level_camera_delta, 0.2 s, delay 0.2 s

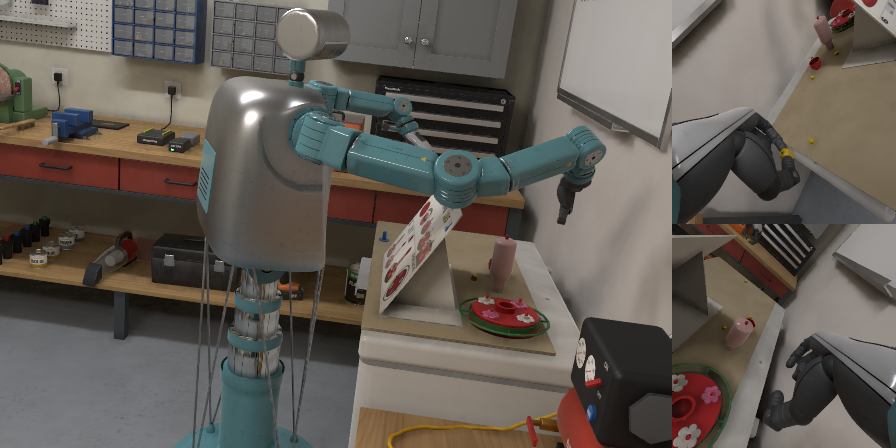R 562 421 1551, 0 100 0, 34 0 94, 26, tips 16 18 107, 16 75 108, 6 44 74. L 323 500 2271, 0 100 0, -85 0 53, 4, tips 18 -33 107, 18 -58 109, 6 -45 63. Base. Camera 682, 3 29 96, 99 -10 0

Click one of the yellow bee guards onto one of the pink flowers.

R500500500500500500499t500500500i500500500m500500500 L500500500500500500496t500491495i502511494m500500500 B500501457
